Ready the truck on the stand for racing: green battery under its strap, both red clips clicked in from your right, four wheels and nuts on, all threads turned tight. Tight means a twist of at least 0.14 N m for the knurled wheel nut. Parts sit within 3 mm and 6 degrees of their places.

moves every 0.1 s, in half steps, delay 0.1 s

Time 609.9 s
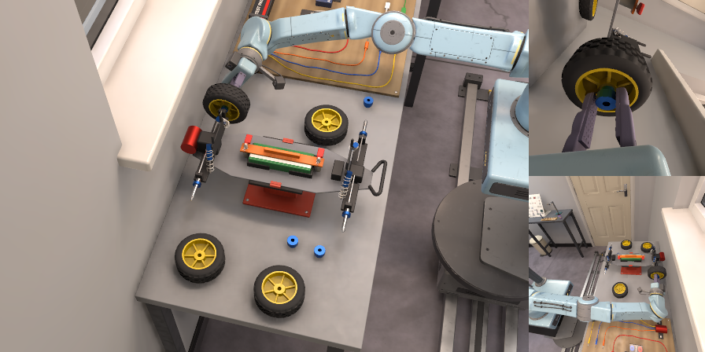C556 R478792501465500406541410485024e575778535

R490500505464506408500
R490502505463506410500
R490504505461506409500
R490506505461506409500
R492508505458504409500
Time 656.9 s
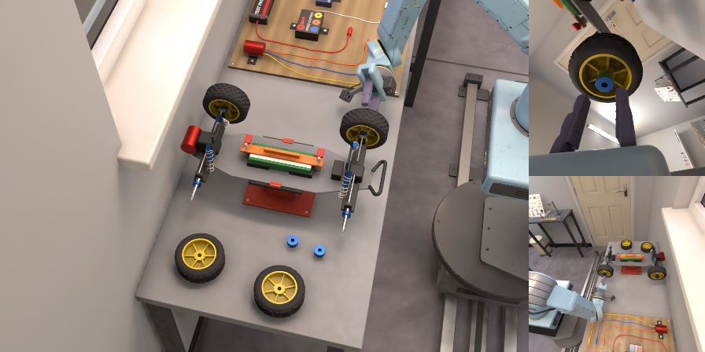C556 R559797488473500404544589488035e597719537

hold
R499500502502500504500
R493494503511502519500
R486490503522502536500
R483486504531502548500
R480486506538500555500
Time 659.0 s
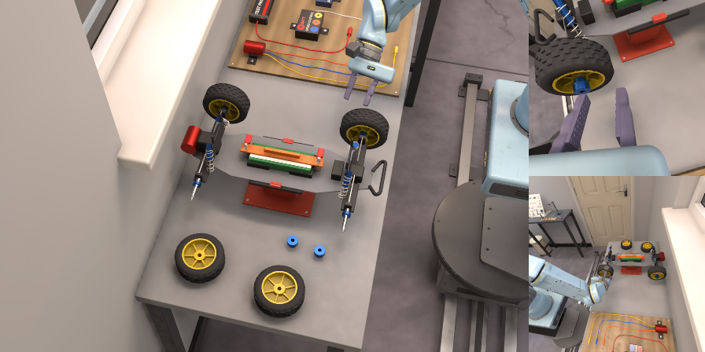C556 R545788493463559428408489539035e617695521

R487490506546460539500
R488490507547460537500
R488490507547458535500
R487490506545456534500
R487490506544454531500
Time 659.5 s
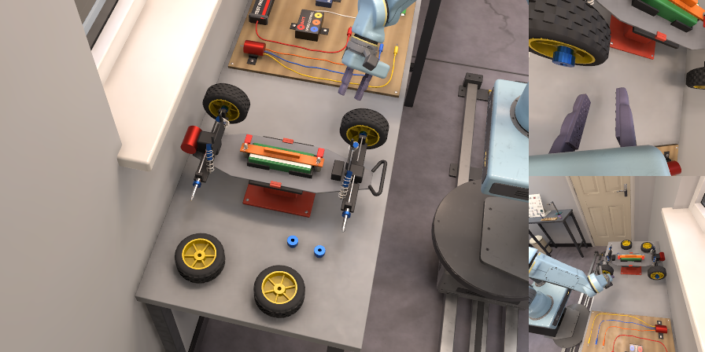C556 R542785495463574443415449489035e620692516

R488490507546452529500
R488488507547450527500
R487488506546450525500
R486488507545450522500
R485488509546448517500
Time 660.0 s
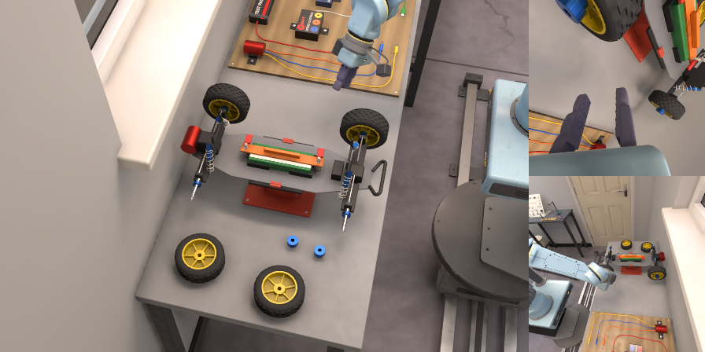C556 R539783496464585460448447433035e622690512

R485488509545446515500
R484486506544444514500
R483484508543444511500
R485484509536452507500
R486486507530460505500
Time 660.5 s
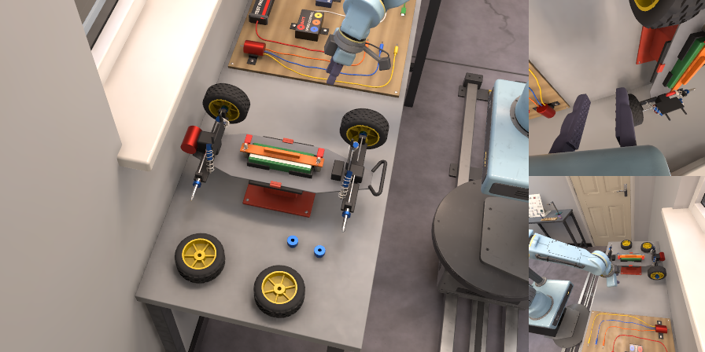C556 R534779499467592480499478402035e622690507

R491492504517478504500
R497496501506492502500
R500500500
hold
hold
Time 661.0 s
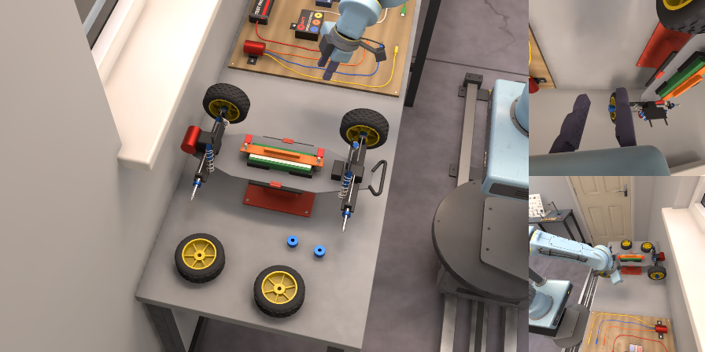C556 R532777500468594487519493402035e621690506

B500503500
B500509500
B500515500
B500522500
R500500500 B500528501
B500533501
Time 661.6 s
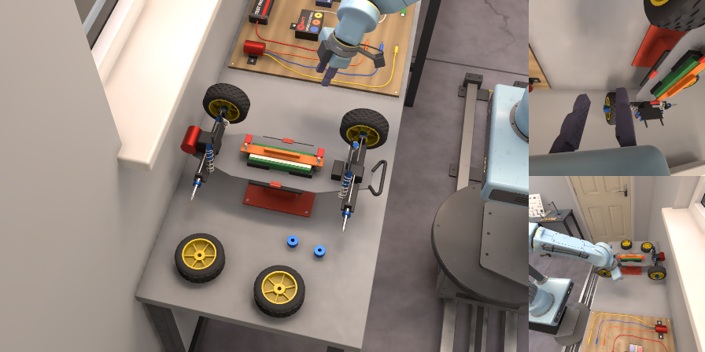C556 R531777494468594487518492402035e620690500

B500538500
B500544500
B500549501
B500553501
B500558501
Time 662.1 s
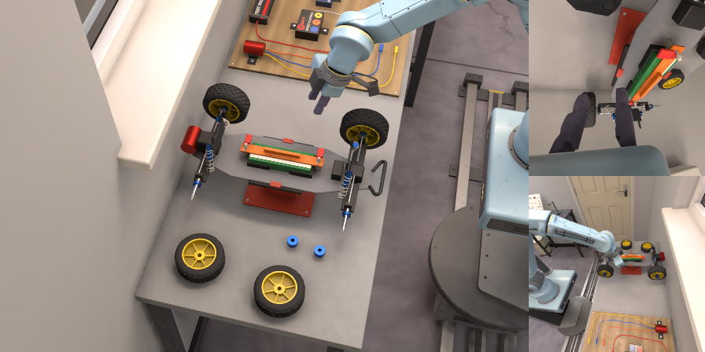C556 R525777473468594487519492402035e614690479

B500560501
B500564501
B500567501
B500569501
B500570500
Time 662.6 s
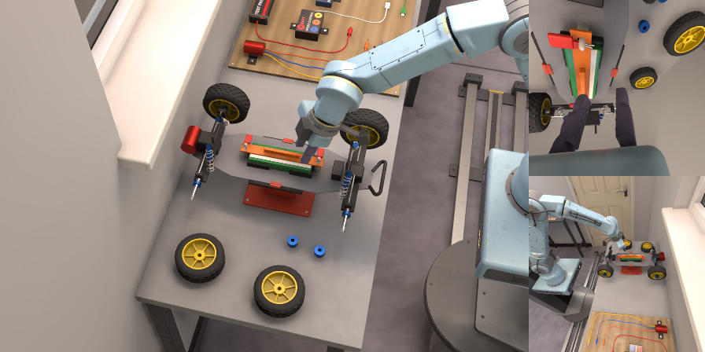C556 R516777440468594487519492402035e605690447

B500570500
B500571501
B500570502
B500569501
B500570501
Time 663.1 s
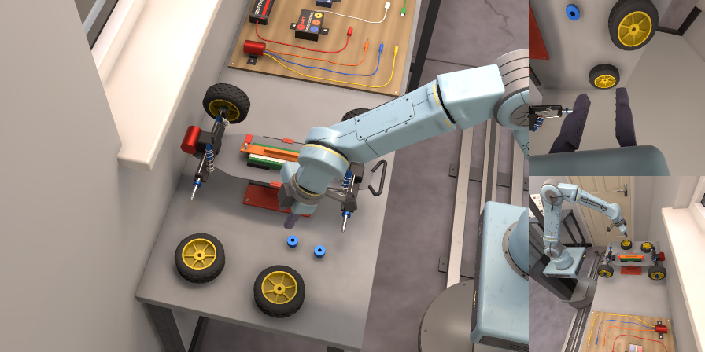C556 R506777402468594486519492402035e595690409

B501567501
B501564501
B500561500
B500558500
B500553501
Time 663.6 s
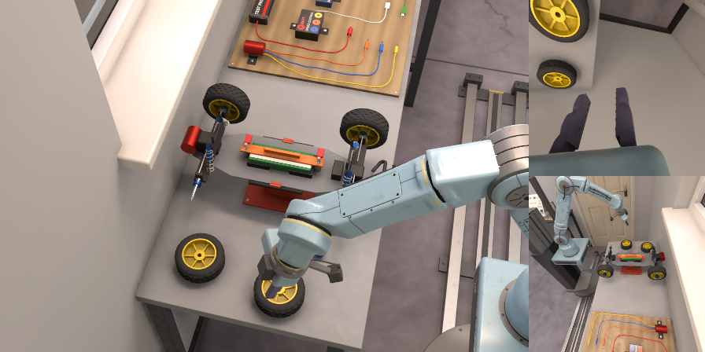C556 R497777366468594486520492402035e586690374

B501549501
B501545501
B500541500
B500535500
B500529501
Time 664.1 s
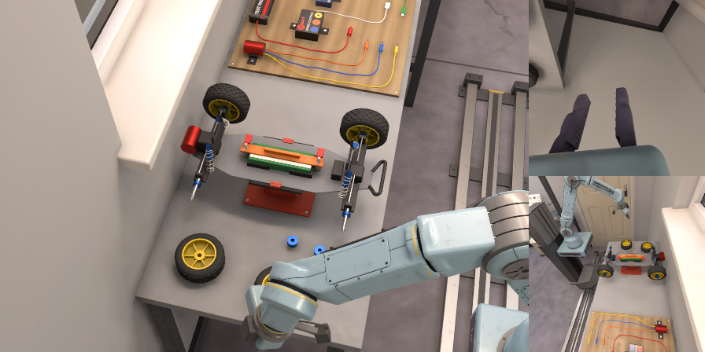C556 R490777338468594486520492402035e578690345

B500524501
B501518500
B501511500
hold
hold
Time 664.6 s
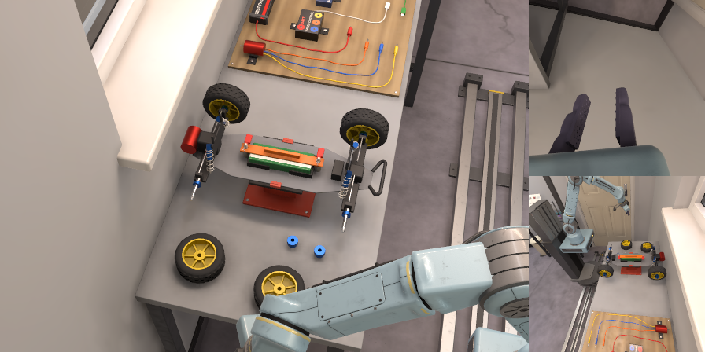C556 R487777329468594486520492402035e576690337

hold
hold
hold
R494508534512484501494
R487518570523468501500
